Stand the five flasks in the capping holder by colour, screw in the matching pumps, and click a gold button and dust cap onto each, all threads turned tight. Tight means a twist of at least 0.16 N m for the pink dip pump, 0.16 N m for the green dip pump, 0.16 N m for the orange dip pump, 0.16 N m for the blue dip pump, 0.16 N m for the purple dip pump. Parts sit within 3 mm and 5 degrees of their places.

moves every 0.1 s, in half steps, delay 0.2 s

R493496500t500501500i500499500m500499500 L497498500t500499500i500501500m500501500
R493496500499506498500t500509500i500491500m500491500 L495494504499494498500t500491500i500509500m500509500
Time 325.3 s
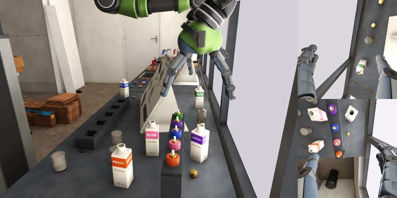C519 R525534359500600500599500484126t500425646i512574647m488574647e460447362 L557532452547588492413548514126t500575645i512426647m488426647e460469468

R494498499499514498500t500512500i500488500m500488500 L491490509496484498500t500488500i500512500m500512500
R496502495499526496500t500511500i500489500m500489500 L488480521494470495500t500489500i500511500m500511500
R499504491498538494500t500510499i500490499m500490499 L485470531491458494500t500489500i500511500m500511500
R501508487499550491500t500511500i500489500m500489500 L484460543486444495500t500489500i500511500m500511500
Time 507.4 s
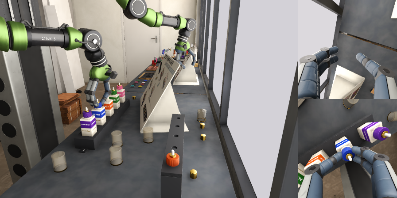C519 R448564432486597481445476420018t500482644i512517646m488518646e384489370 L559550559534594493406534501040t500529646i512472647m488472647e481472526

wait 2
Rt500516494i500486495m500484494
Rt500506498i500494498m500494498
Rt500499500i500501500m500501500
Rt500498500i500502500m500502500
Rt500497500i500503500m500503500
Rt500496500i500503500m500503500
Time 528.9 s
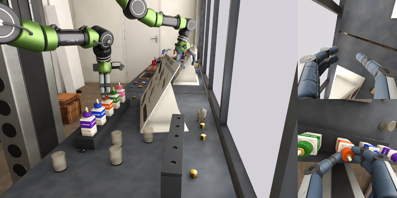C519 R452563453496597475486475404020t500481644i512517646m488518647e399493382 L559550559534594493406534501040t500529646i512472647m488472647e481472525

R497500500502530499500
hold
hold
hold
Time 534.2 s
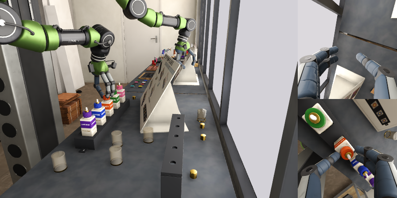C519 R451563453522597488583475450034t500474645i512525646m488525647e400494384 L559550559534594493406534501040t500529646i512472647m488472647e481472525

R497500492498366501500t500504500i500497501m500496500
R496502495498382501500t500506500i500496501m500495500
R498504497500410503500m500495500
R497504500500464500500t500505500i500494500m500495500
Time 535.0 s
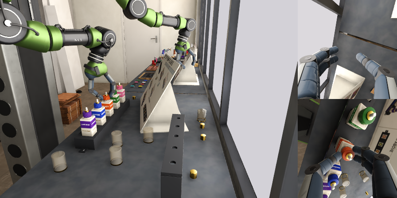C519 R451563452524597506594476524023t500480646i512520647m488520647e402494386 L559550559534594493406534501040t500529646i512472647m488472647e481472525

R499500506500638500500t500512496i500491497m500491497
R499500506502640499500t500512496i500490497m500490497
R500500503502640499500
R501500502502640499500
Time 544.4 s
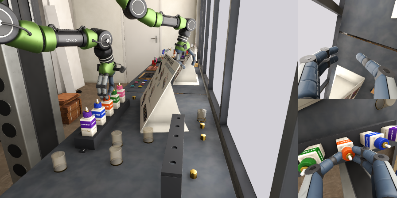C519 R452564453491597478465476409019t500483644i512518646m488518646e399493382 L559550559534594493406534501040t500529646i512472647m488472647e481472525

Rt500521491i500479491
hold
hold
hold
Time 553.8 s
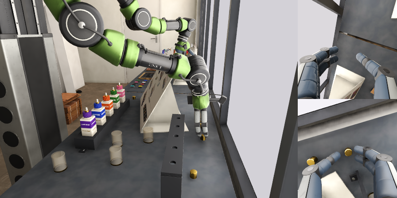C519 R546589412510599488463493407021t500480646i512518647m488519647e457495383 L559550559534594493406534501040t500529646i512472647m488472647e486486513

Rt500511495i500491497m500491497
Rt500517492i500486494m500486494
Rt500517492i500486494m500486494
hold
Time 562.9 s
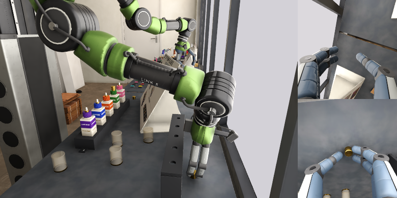C519 R526590362485599496482494402014t500484645i512515647m488515647e455497364 L559550559534594493406534501040t500529646i512472647m488472647e486486513

R497502500t500517492i500486494m500486494
Ri500486494m500486494
Rt500516493i500485494m500485494
R500488500t500515493
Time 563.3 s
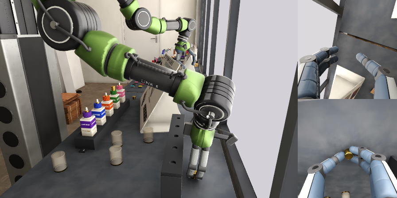C519 R526591362485599496482493402008t500488644i512513646m488513646e455497364 L559550559534594493406534501040t500529646i512472647m488472647e486486513

R507464503502498499500
R518432512500498497500
R532404527500496497500
R530386548500496497500
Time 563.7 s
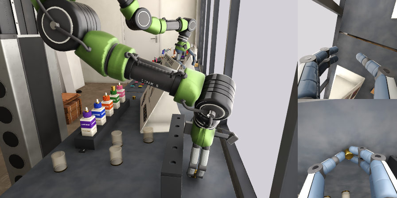C519 R528586363486599496482494402007t500488644i512512646m488512646e454497365 L559550559534594493406534501040t500529646i512472647m488472647e486486513

R512378568500496497500
R474384583
R434398590
R398416588498500501500
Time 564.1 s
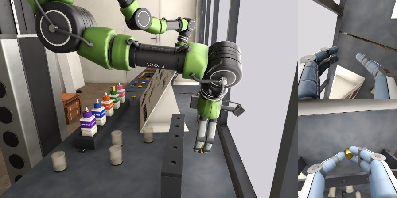C519 R531567372488599496484494401007t500488644i512513646m488512646e449499369 L559550559534594493406534501040t500529646i512472647m488472647e486486513

R375432583
R362446575
R354458568498502504500
R349466564
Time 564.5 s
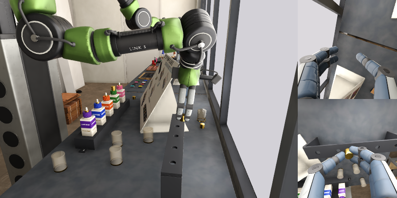C519 R516555385488599495484493401007t500488644i512513646m488512646e430504373 L559550559534594493406534501040t500529646i512472647m488472647e486486513

R346474560498504504500
R343480556498504504500
R343486552
R340492549501502504500t500514494
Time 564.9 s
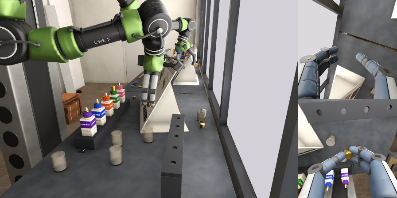C519 R491550397487599493483491402007t500488644i512513646m488512646e407504371 L559550559534594493406534501040t500529646i512472647m488472647e486486513

R340498544
R343506539
R354516534
R380526525
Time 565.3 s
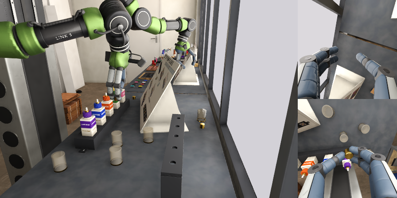C519 R465548405485599493482490402007t500488644i512513646m488512646e387498360 L559550559534594493406534501040t500529646i512472647m488472647e486486513

R413536516
R449534507
R474522502t500512495i500487494m500489495
Rt500509497i500489495m500491496
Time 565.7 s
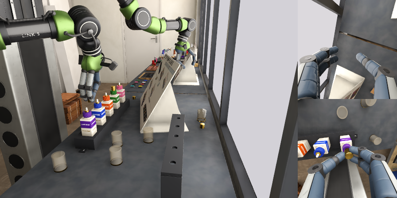C519 R446553410485599493482490402007t500488644i512513646m488512646e381492345 L559550559534594493406534501040t500529646i512472647m488472647e486485514

R494502499502500499500
hold
Ri500490496m500492497
R497500500502500499500
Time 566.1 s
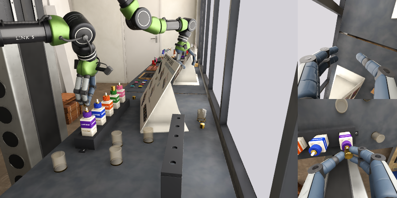C519 R444555410485599493482491402008t500487644i512512646m488511646e380492344 L559550559534594493406534501040t500529646i512472647m488472647e486485514

R499500498508500497500
R498502497514500495500
R498506497515500494500
R496512498514500495500
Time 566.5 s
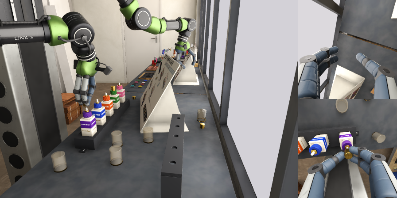C519 R444555410486599497482494402008t500487645i512512646m488511646e378491344 L559550559534594493406534501040t500529646i512472647m488472647e486485514

R496518498
R499520498
R499520498
R499518498
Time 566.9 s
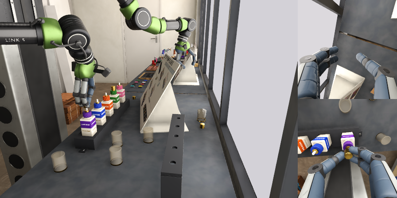C519 R444557410488599503482500402008t500487645i512512646m488511646e375489345 L559550559534594493406534501040t500529646i512472647m488472647e486485514

R497516500
R497516500t500512495m500491497
Rt500513494i500488495m500490496
Rt500515493i500487495m500488495
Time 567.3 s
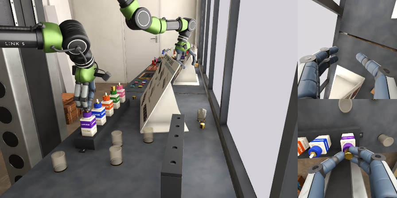C519 R444559410488599503482501402008t500487644i512512646m488511645e375490345 L559550559534594493406534501040t500529646i512472647m488472647e486485514

R499510498t500515493
hold
hold
R499504498t500508497i500493498m500494498 L487510507504492499500t500497499i500502499m500502499
R499500498t500499500i500499500m500499500 L475524513509484499500t500490497i500508498m500508498
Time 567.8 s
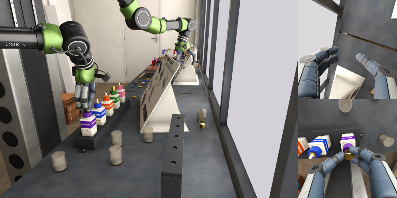C519 R444560410488599503482501402007t500488644i512512645m488511645e375490345 L559550559534594493406534501040t500529646i512472647m488472647e486485514

Rt500498500i500501500m500501500 L453542524512470496500t500497499i500503499m500503499
R498498497500500500500t500498500i500503500m500502500 L436552531511458495500t500490497i500508498m500508498
R498480494496500501500t500497500i500504500m500503500 L420556536508444494500t500503502i500499501m500498501
R498458484491500501500t500492500i500510500m500509500 L412556532504434495500t500504502i500498501
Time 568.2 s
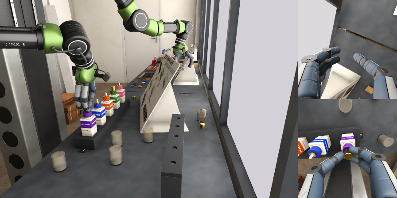C519 R444560410488599503482500402012t500484644i512514646m488514646e375490346 L552557563536593505408536486025t500520643i512478645m488479645e481489512

R503444456485500503500t500489501i500511501m500512501 L410550523498430497500
R510444421481500504500t500492501m500509501 L413542513493428497500
R516458389474500504500i500504501 L421534503487428499500
R518476371469500505500 L428530495486428501500
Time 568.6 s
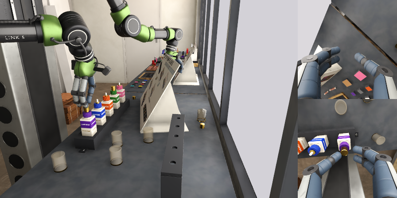C519 R445551401487599494482492402033t500474645i512524646m488524646e372489349 L537566567533593517421537451033t500526645i512476646m488475646e471495509

R516492368467500506500 L435526488484428502500
R514500376472500505500 L442524481484428505500
R512504400477500506500 L447524471484428505500
R509504424484500505500 L452522468484430505500
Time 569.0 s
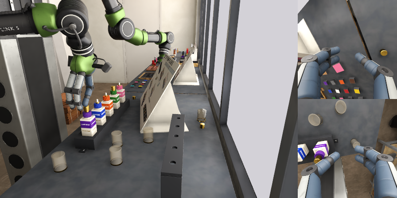C519 R448549383484597480482477404034t500474645i512525647m488525646e367490367 L527570566525595521445531423033t500526645i512475646m488475646e464497507

R506502454 L457522464482430506500
L463520463482430506500
L468522459482428506500
R498500497497500500500 L472524458483428507500
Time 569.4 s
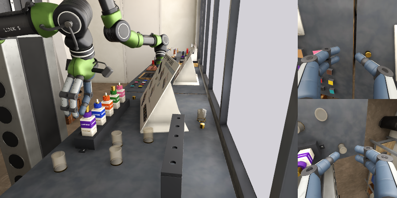C519 R449550373482595474483471406034t500474645i512525647m488525646e370491375 L519574560512598518485520403033t500526646i512475646m488475646e460499504

L477526458485430506500
L481526460485432506500
L484528465486438505500
L489526471488446504500
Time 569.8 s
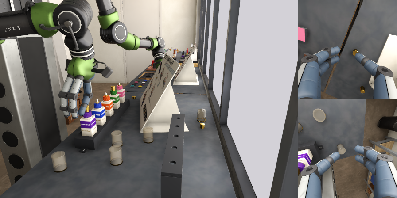C519 R449550373482595473483470406034t500474645i512525647m488525646e369491375 L516578554503599513520512403033t500526646i512475646m488475646e456501500

L493524480491458504500
L496518488492470503500
hold
hold
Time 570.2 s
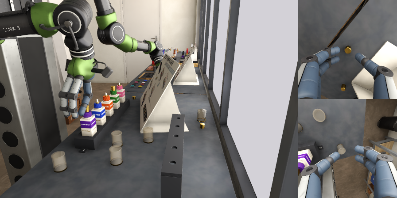C519 R449550373482595472483470406034t500474645i512525647m488525646e369491375 L514583550497600507545507411033t500526646i512475646m488475646e454502499

L499500498500498500500
hold
hold
hold
hold
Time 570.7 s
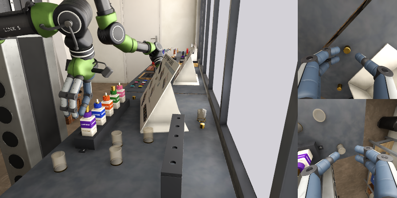C519 R449550373482595472483470406034t500474645i512525647m488525646e369491375 L514583550496600506548507413033t500526646i512475646m488475646e454502499

L498516501502500499500
L500532500t500496500i500503500m500503500
L500542500t500488500i500511500m500511500
L500538500t500488500m500511500
L499526498t500492500i500511500m500511500
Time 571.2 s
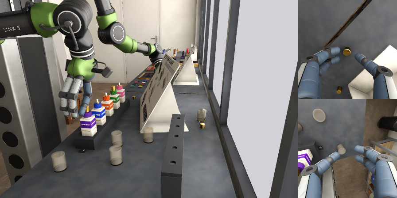C519 R449550373482595472483470406034t500474645i512525647m488525646e369491375 L514588550497600506548507413026t500522646i512479646m488478646e455501500

Lt500495500i500505500m500505500
Lt500499500i500499500m500499500
Lt500492497i500504498m500504498
Lt500486494i500510496m500510496
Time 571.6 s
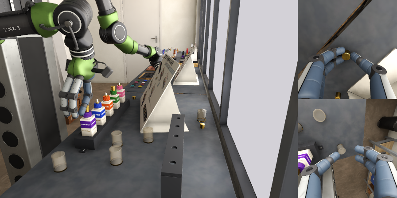C519 R449550373482595473483470406034t500474645i512525647m488525646e369491375 L515591550497600506548507413011t500514646i512486647m488486647e456501501

Lt500482491i500515494m500515494
L497486502502498499500
L495458504504496495500m500515494
L487420509506494491500
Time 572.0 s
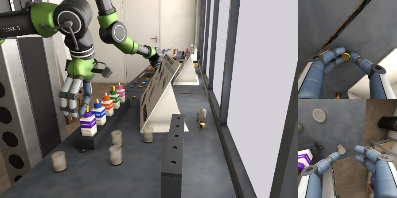C519 R449550373482595472483470406034t500474645i512525647m488525646e369491375 L514591550497600506548507413007t500511644i512487646m488486646e456501501

L477384516509492486500
L466358522514490485500
L456340522517492486500
L455334506517494490500
